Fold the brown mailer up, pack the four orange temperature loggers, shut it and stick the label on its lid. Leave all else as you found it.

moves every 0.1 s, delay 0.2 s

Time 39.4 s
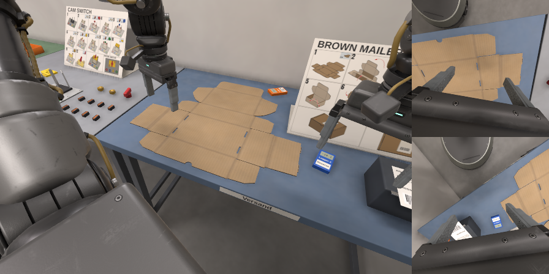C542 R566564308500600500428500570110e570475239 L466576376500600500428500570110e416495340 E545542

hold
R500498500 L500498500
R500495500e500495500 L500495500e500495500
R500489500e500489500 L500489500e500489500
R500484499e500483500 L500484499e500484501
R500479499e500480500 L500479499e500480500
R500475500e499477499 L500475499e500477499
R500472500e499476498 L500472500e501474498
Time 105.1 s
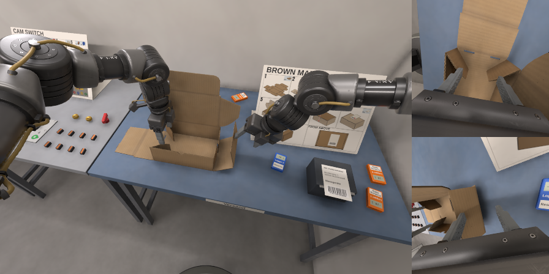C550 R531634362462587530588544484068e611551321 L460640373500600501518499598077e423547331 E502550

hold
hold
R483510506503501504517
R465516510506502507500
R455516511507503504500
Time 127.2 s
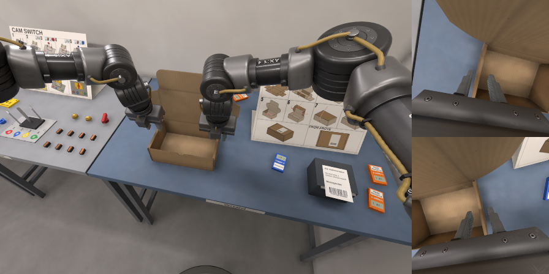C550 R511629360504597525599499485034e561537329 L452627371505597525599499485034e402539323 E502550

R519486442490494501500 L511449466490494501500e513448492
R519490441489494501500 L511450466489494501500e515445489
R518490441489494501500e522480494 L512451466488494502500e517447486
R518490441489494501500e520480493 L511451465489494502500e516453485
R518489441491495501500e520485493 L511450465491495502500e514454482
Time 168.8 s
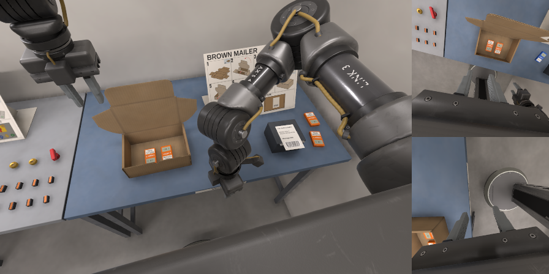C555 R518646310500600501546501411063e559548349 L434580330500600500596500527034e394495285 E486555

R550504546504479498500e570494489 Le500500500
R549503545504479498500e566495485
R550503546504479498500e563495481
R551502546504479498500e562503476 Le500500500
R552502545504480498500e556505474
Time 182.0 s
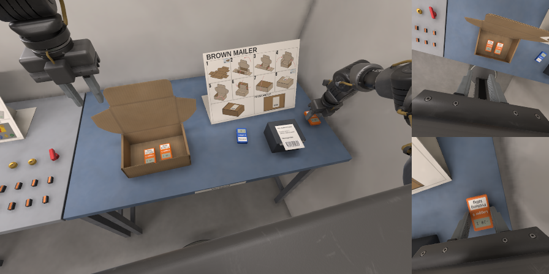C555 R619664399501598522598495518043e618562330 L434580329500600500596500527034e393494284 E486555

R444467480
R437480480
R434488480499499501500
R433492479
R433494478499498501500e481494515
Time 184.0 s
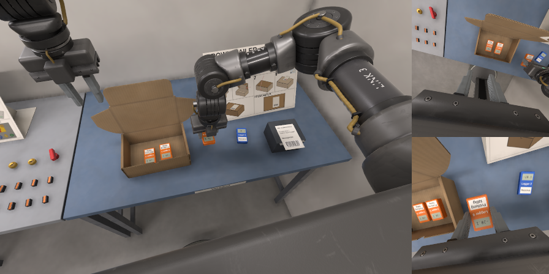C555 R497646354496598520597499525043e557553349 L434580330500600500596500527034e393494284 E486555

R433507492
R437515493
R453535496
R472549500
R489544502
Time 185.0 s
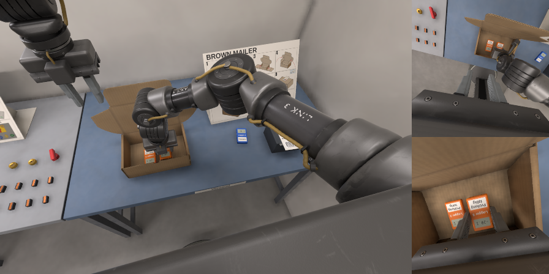C555 R459666349495598520597500526043e516569334 L434580330500600500596500527034e393494284 E486555

hold
R501502501500500500512 L492496508500511499506
R501499501500499500500 L484495515501524497500
R501480501502493499500 L478508521503535496500
R502457502505485497500 L476524522504541495500
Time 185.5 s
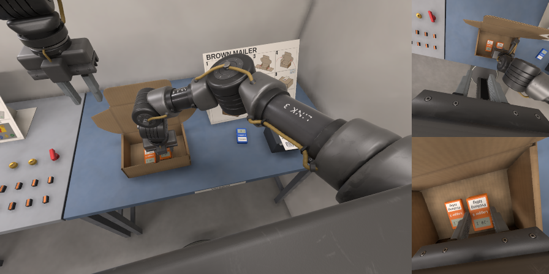C555 R459666349495598520597500526050e515569334 L431579331501600500598499518040e393494284 E486555

R504444504507474494500 L475533523504544495500
R509444506508465492485 L476534523505545495500e489518506
R518447509506460492500 L476534523507546496500e487523507
R527452511503460492500 L477533523508545496500e484532508
R532456515499460492500 L477534523509545496500e485535508
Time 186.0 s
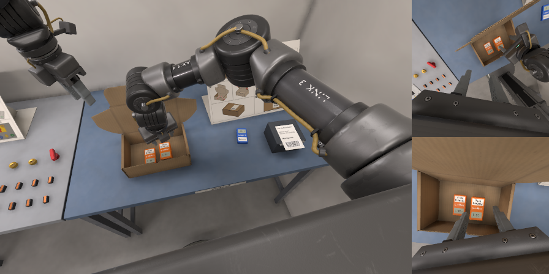C555 R461644350493596528578488561055e519553338 L419592342511599503585492447040e387502285 E486555

R532459519496459494500e546457511 L476535524509543497500e489536509
R530461522493459496500 L477539523507532498500e495535512
R528463525491460499500 L481542521505520499500e500536514
R525468528488460502500 L489529513503509500500
R523475532488463504500
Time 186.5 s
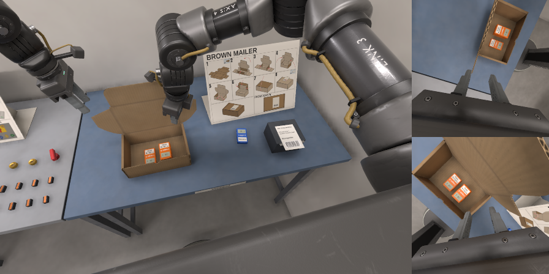C555 R476622359486598516517486598040e539530344 L407611354519598505533499405040e382519290 E486555

R521488537492476504500
R517501537496490502500
R510506525
L499501500
hold
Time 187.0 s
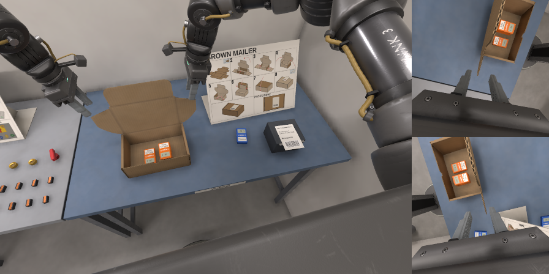C555 R486615377479598494476500597040e549526346 L405615356519598506528501404040e381524293 E486555

R500500499501500500500
R501499499
hold
R500500500
hold
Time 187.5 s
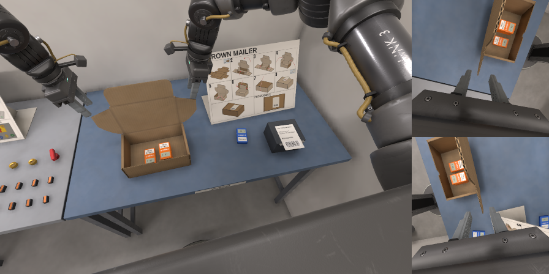C555 R486615378479598495476499597040e549526346 L405616356519598506528501404040e382525293 E486555

hold
L499500501
R499500500 L499500501
hold
hold
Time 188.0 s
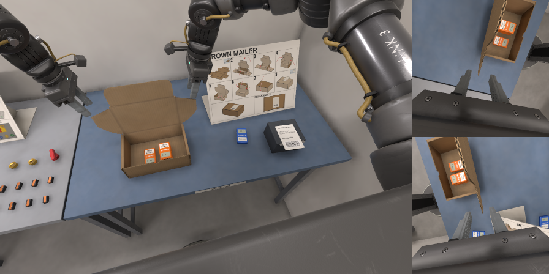C555 R486616378479598495476499597040e549526346 L405616356519598506528501404040e382525293 E486555

hold
R500502499 L500502500
R499514500499501499500 L503514501499500499500
R496526500498501499480 L506526503498500499480
R495530500 L507529503
R495524501499500500460 L505524503499500500460
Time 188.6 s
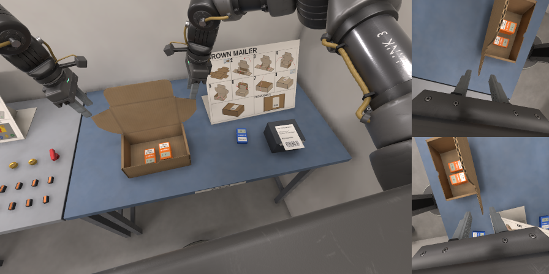C555 R486619378480598495476501597040e546530347 L405619357520598506528500404040e383528295 E486555

R497514500 L503514500
R499506498 L502506499
R500502498
R500502498501503500500 L501501499501497500500
R500502493501517500500 L503501494501483500500
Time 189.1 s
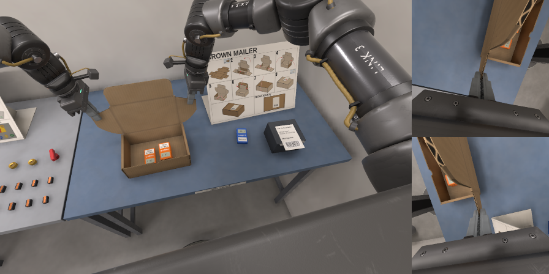C555 R484628378480598493477502597002e544535347 L407628357520598504528498404002e385533297 E486555

R500502485501533500500 L506500487501467500500
R499502480501542500500 L510501483502458500500
R496502479501544501500 L513501484502456500500
R493502481501544501500 L515501487502456499500
R490502482501544501500e488504499 L516501489502455499500
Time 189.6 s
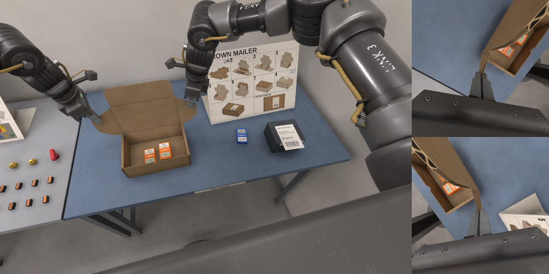C555 R484627372480598505521499598002e552537348 L410628352515598515567501426002e375535290 E486555

R488502484501543501500 L518501491502456499500
R487502485501543502500 L519501493502456499500e514502512
R485503487501544502500 L520501496502456498500e519502516
R485503489501541503500e466504493 L519502498503459498500e521502517
R491505489505527504500e475497494 L513504495507474499500
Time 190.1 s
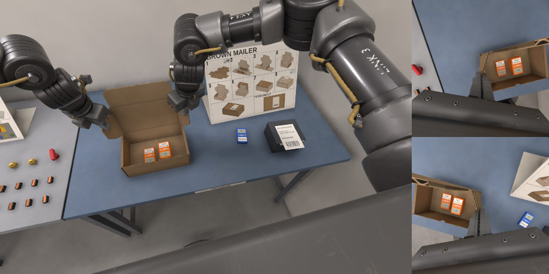C555 R479628364488597521583498556002e543540347 L419628347500597525600502494002e379537293 E486555

R498508488511511504500 L507507490511490502500
R503511486515502504500 L504510486515499504500
R504513485517501504500 L504512485517500504500
R504515485518500504500e479507494 L504513485518500504500
R504516485517500504500e470504490 L503514486517500504500
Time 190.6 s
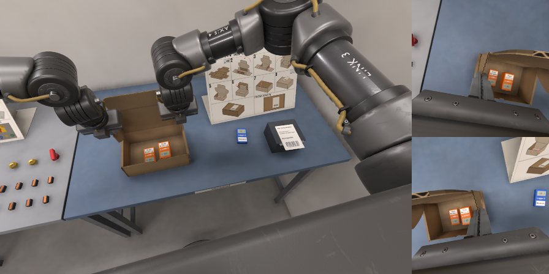C555 R477631358489590541596499527002e535541345 L424631343489590542597500525002e380542295 E486555

R504517486512500503500e473509491 L504515487511500503500
R504518486505500502500e482513495 L504516488505500501500
R504519487500500500500e491515497 L504517489
R503518489e494514499 L503517490499500500500
R502513493 L502511494
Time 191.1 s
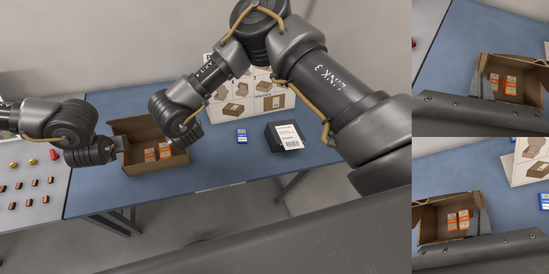C555 R479638351483578560596500527002e524545341 L425639337484578561597500525002e384551298 E486555

hold
hold
R500503499498501500522
R500500497
R503488487e487480494
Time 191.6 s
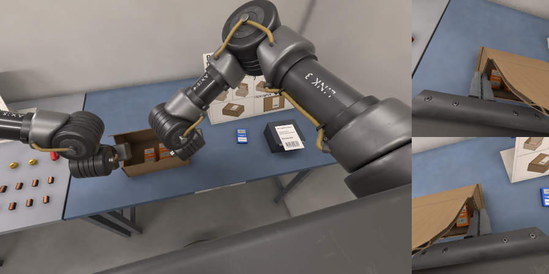C555 R479642349484578560596499527002e523548340 L426642335484578561597500525002e384554298 E486555

R509475478498500500500e480459488
R526477484494500498500e504456498
R542486499488500498476e546465515
R538488518481500503500e587471526
R524483530476499510500
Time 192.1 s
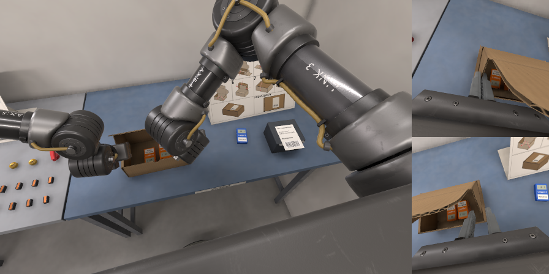C555 R486635344485582556596499527024e526533341 L426642335484578560597500525002e385554299 E486555

R504478538472497515500
R485476540470495519500 L500502500
R467478536470493520500
R455485527474491517500
R448496512481492512500
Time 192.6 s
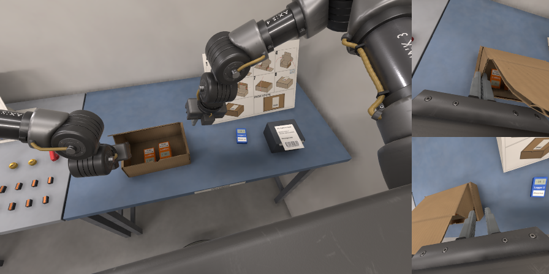C555 R491627356470593519594525525014e563530348 L425642335484578560597501526002e383554298 E486555

R444506496489495506500e456517502
R452512485495498501500
R465514479
R481511483 L499501500499500500522
R493506491
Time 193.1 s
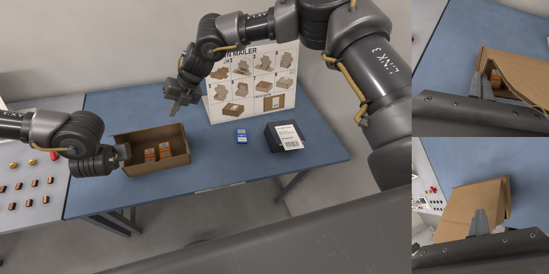C555 R467626360455588488585547523000e553539348 L426642335484578560597501525002e384554298 E486555

R500502498500500501500 L502494494
R501502498 L505480481e519475512
R502504496 L493475474497500499500e505462504
R502506494 L472481476491499498500e464472475
R503512491 L459486481486499497516e438483452
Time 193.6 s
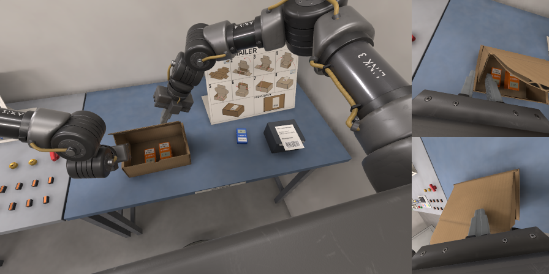C555 R462630355455588487585547523000e550542348 L427639330484579559597500525024e388547300 E486555

R501515488 L462478487483499495500
R502522485 L480475484482500494536
R505526485 L502478477482500495500
R507529487 L524491474484500496500
R506530490 L541505478487500497500
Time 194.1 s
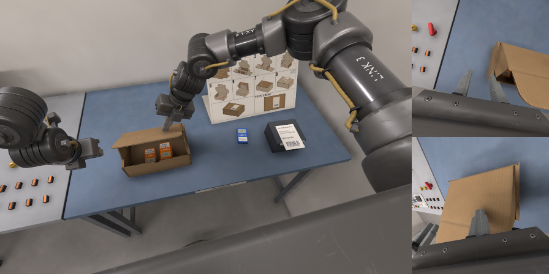C555 R464635350455588487585547523000e552547349 L414627320491592537597499526052e369533282 E486555

R504528493 L552517486490500498500
R502524496e496513499 L558522493494500499500
R501517498 L559524500497500500500
R501511499 L558525503e563520537
R501506499 L550526505e552522526
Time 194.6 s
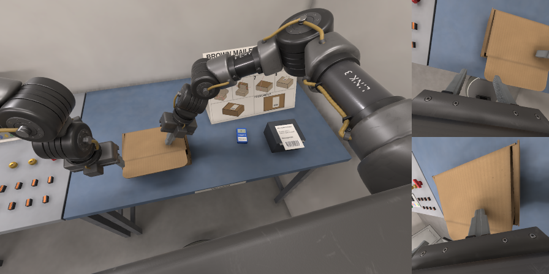C555 R465649345455588487585547523000e550555348 L436632312495598521597500526060e390537301 E486555

L537525505e540522517
L523520504
L509509502
R499500500
hold
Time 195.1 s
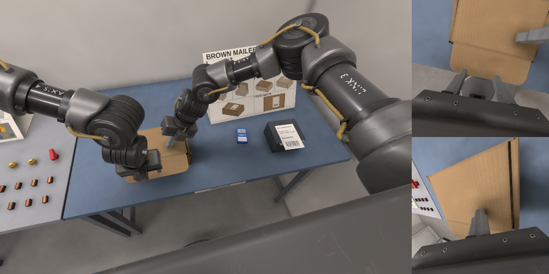C555 R465650345455588487585547523000e550556348 L455643315494598520597500526060e408546310 E486555

hold
L503510500
L505520500
L504520499
R500498501 L501511500
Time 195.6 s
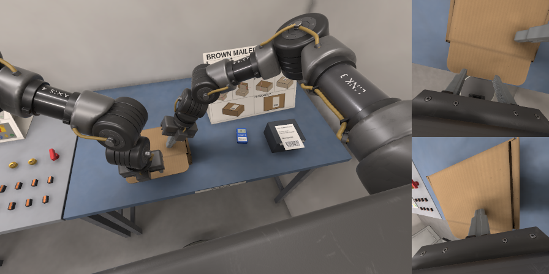C555 R465650345455588487585547523000e550556348 L456645315494598520597500526060e408547310 E486555

R501489504500500499500 L500504500
R501479510501501498500
R496479526501501496500
R491487542501500494500
R487500551502500493500
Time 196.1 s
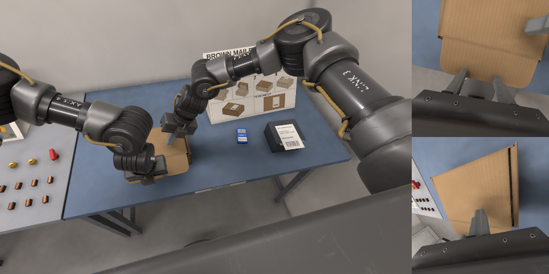C555 R465645348456589488586545523000e549551348 L457650315495598520597500526060e409552310 E486555

R487511549502500492500
R488521535502500494500
R488525520501500497500
R493522508
R498516502501500499500 L501502499
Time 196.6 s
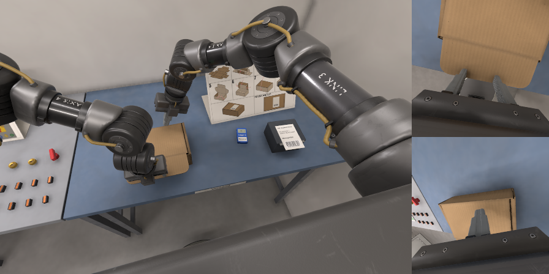C555 R459649369466594490590535524000e529555342 L457650315495598520597500526060e409552310 E486555

R501509500 L501506499
R501506500 L501511499
L500517500
R501506500 L500521501
L500524501
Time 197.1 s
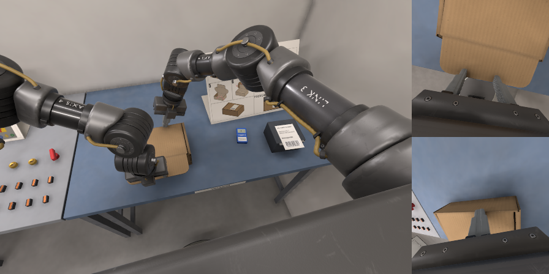C555 R457653371467594491591534525000e525559341 L457653315494598520597500526060e409556310 E486555

L500528501
R501505500 L499532502
L498532503
R501504500 L498517506
L497498509e498495500
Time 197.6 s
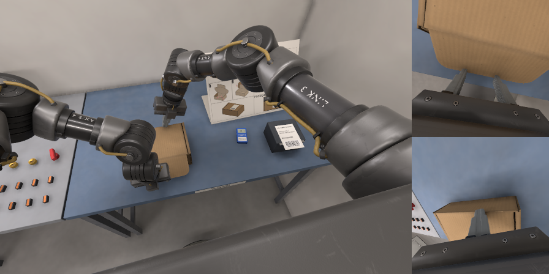C555 R457653371467594491591534525000e525559341 L457666316495598521597500526060e409567309 E486555

R501503499 L497481514e496480503
R500502497 L497473515e495473504
L497470517
R500502496 L496470519
L496475520
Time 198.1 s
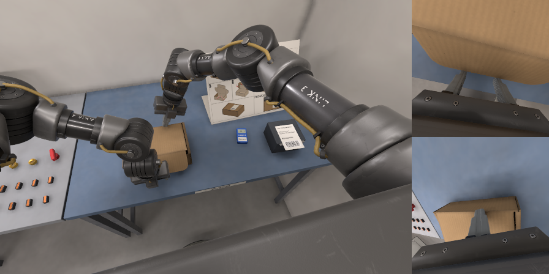C555 R458653371467594492591534524000e526558341 L456664318495598519597500525060e408563309 E486555

R501503496 L496480520
L496488520
L496493519
L497497512
L499498506
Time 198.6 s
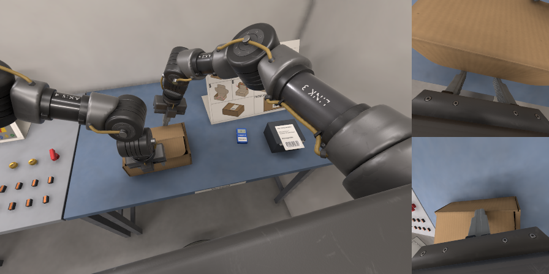C555 R458652371467594492591534525000e526558341 L453653328494598520597500525060e406553309 E486555

hold
L500499502
hold
L499499507
L496499516500501499500
L496501518501501500500
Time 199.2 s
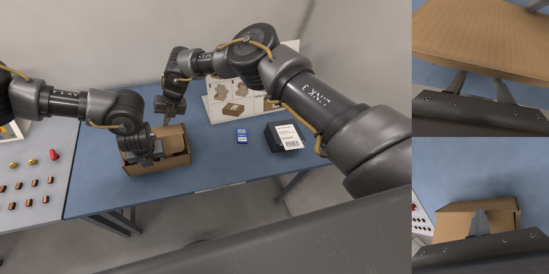C555 R458652371467594492591534524000e526558341 L453653330494598520597500525060e405553309 E486555

L497506512504500500500
L499510503505500501500
L500511499504500501500
R500499496 L501508499
R500489496
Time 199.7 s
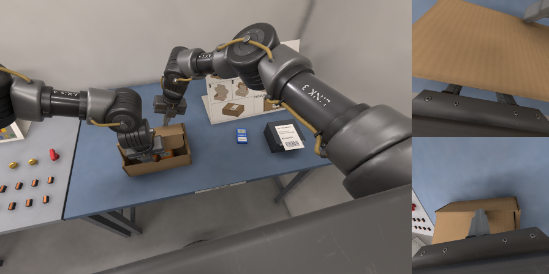C555 R458652371467594492591534524000e526558341 L451655335494597524597500524060e405556309 E486555

R505475493499500502500 L500501500
R514462487498501506500e543469516
R521462479497501509500
R523472472497501510500
R518489471498500508500
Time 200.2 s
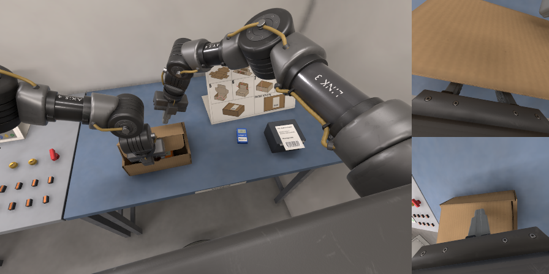C555 R461642367463592490589539523000e541548346 L452657334494597525597500524060e406556308 E486555

R510506475
R504516480
R502518486 L499501500
R502515490 L500496500
R502512493 L501487499
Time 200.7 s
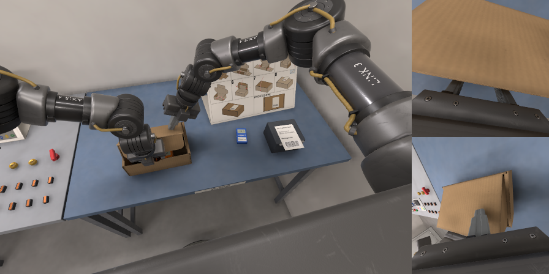C555 R467640356455588489586547522000e553549349 L451657334494597525597500524060e405557308 E486555

R502509495 L502480494
R501506497 L503478484499499499500e498480501
R501506497 L499477473498500499500
R501509496 L489476465496500499500
R501513496 L475476463
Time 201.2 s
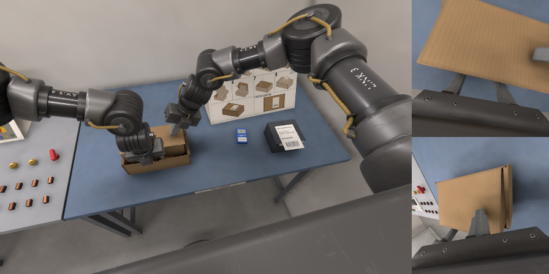C555 R468645353455588489586547522000e553552349 L452651331494597524597500524060e405552308 E486555

R501516496 L460474467
R501517497 L462479477499500500500
R500518498 L478489488
R500515499
R501509501
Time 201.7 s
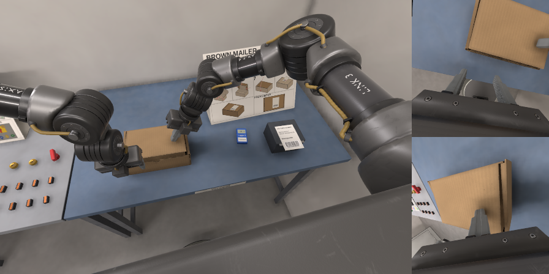C555 R469652352455589488586547522000e553558348 L439638315496598521597499524060e389541301 E486555

R501500501
R501492501
R500479500501500496500e494477502
R499463500503500489500
R499464499503500487500
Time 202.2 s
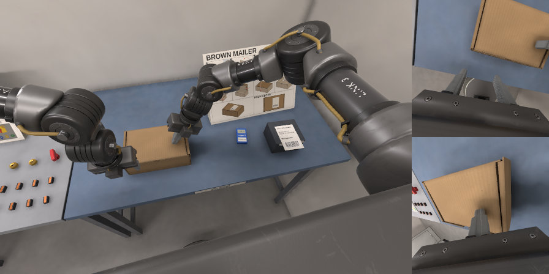C555 R469652351455589488586546522000e552556348 L439638315495598521597500524060e389541301 E486555

R499479499
R500494500500500497500
R501500501
hold
hold
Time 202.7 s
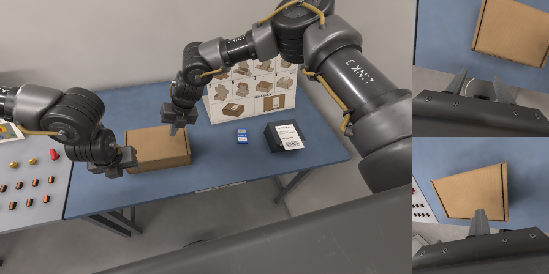C555 R469641351467594491591534523000e546545348 L439638315495598521597499524060e389541301 E486555

hold
R499499498
L499500499
hold
hold
